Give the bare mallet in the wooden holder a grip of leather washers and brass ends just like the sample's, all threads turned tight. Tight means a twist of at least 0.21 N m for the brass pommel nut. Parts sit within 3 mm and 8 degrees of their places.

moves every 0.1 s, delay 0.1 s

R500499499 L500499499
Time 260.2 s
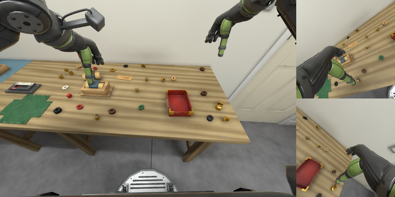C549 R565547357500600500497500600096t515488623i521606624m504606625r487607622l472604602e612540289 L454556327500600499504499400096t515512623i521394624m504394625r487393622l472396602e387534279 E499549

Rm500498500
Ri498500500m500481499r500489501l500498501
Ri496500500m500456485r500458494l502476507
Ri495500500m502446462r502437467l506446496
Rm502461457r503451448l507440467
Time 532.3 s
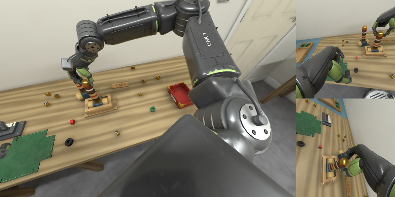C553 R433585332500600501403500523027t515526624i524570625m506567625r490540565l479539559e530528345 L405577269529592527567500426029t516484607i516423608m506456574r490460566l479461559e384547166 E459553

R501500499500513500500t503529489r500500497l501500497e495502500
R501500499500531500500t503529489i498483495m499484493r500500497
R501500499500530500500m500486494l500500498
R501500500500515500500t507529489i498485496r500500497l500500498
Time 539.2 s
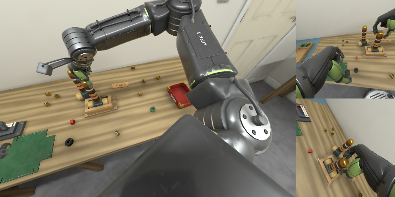C553 R432585332500600500421500561042t515518624i524575625m506575625r490540566l479539560e524526343 L405577269529592527567500426029t516484607i516423608m506456574r490460566l479461559e384547166 E459553

R502499500500500500500
Rt500504500i500496500m500496500
R501499500t500504500i500496500m500496500
Ri500496500m500496500
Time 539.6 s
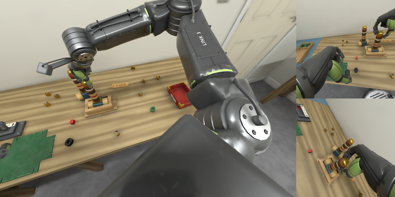C553 R433585332500600500421500561034t515522624i524571625m506571625r490540566l479539560e524526343 L405577269529592527567500426029t516484607i516423608m506456574r490460566l479461559e384547166 E459553

Rt500503500i500496500m500496500
Rt500503500i500495500m500496500
Rt500504500i500501500m501496500
Rt500499500i500499500m501500500
Rt501511497i499493498m500495498r500500499l500500499
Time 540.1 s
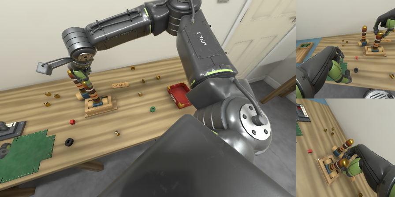C553 R432585332500600500421500561027t515525624i524568626m507567625r490540566l479539559e524526343 L405577269529592527567500426029t516484607i516423608m506456574r490460566l479461559e384547166 E459553

Rt502523493i498487497m499490496r500500497l500500497
hold
R502500500500510500500i498488496m500490496r500500497l501500497
R502500500500529500500t502522493i499487496m500490496r500500497
R501500500500532500500t503523493m500489496r500500497l501501498
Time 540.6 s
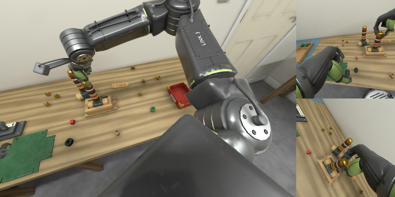C553 R432586332500600500429500570024t513527624i524566625m506565625r490540562l479539556e523526343 L405577269529592527567500426029t516484607i516423608m506456574r490460566l479461559e384547166 E459553

R501499500501517500500t507526491i498487496m499487494r500500497l500500498
R502499500t511529490i497487496m499485494r500500497l500500498
Rt512531488i497486495m499484493l500500498
Rt513531488r500501498l500501498
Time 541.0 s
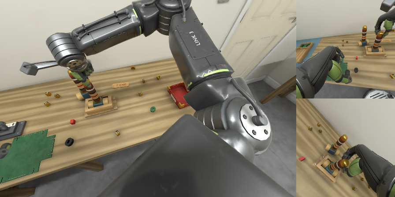C553 R433586332500600501446499584022t509528623i525564625m507566625r491540559l479539553e517525341 L405577269529592527567500426029t516484607i516423608m506456574r490460566l479461559e385547166 E459553

hold
R501499500500502500500t513530488l500501499
R502499500500506500500t514531488i496486495r499501499l500501499e495496497
R502499500500509500500
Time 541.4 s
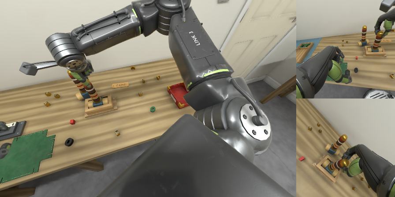C553 R432586332500600500448499585022t510528623i525564625m507566625r491541557l479541552e516525340 L405577269529592527567500426029t516484607i516423608m506456574r490460566l479461559e384547166 E459553

hold
Rt513530488i496483495r500502499l500501500
R501499499499501500500
hold
